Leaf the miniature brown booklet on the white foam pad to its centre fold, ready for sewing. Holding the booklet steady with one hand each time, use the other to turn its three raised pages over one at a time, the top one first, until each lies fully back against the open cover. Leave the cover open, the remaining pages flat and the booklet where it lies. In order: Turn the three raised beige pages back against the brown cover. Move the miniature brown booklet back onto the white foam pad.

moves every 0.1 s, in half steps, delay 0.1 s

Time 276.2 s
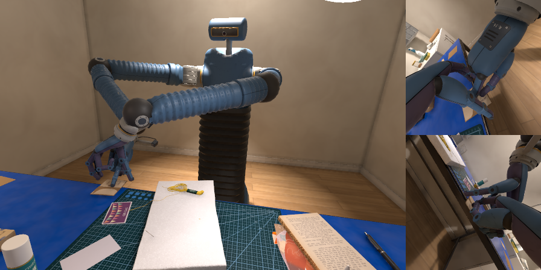C517 R432591409477589460509461408000t535590607i530619642m505531567r491529561e370498538 L436582399500600500600500492090t515511644i523406642m506407642r491469571e565512453

Ri500497501 L499506503e484528506
L501510504e487536506
L501512502500498500500e488534508
L501506502
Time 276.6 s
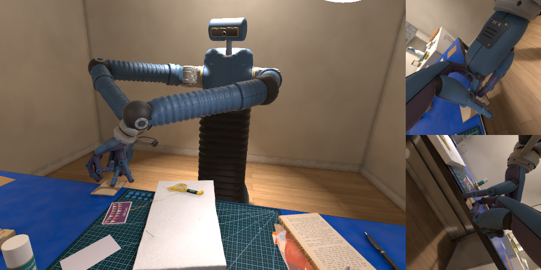C517 R432591409477589460509461408000t535590607i530620642m505531567r491529561e370499538 L435584399501600500600499493090t515511644i523406642m506407642r491469571e565515453

Ri500496501 L502506503
hold
L503500501i500502500m500502500
Li500505500m500505500
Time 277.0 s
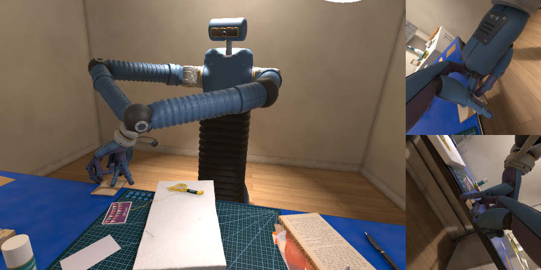C517 R432591409477589460509461408000t535590607i530619642m505531567r491529561e370499538 L435586399501600500600499494090t515511644i523406642m506407642r491469571e565517453

Li500505500m500505500
Li500505500m500505500
Ri501495501 Li500505500m500505500
Li500505500m500505500
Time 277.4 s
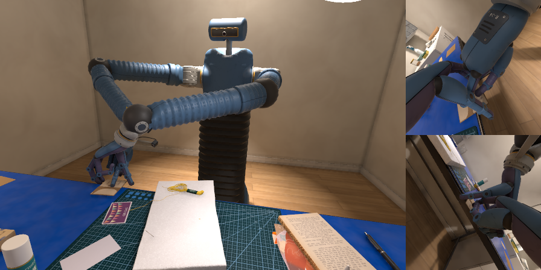C517 R432591409477589460509461408000t535590607i529619642m505531567r491529561e370499538 L435586399501600500600499493084t515511644i523412642m506412642r491469571e565517453

Li500505500m500505500
Li500505500m500505500
Ri500495502 Li500505500m500501500
Li500505500m500499500
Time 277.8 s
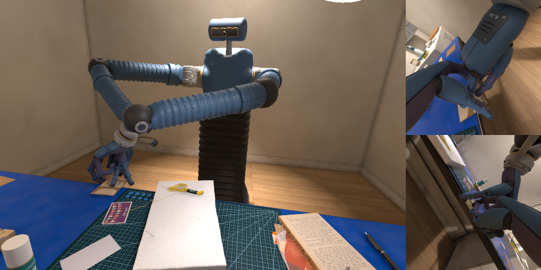C517 R432591409477589460509461408000t535590607i530618641m505531567r491529561e370499538 L435586399501600500600499493078t515511644i523418642m506418642r491469571e565517453

Lt500498500i501500500m500501500
Ri500496502 Lt500494502i500501500m500503500r500500498
Lt500493502r500500496
Lt500495500i499503499m500503499
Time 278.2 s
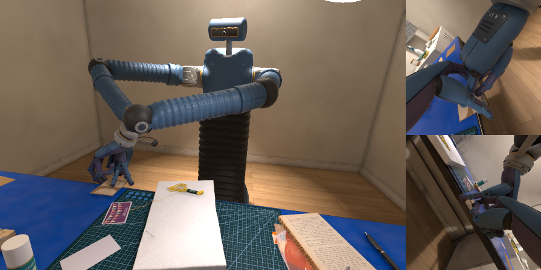C517 R432591409477589460509461408000t535590607i530618642m505531567r491529561e370499538 L435586399501600500600499493075t515510644i524420642m506419642r491468570e565517453

Lt500499498m500503499r500499496
Ri500496501 Lt500498499r500499496
Lt501496500i500501500
Lt501495501r500499497
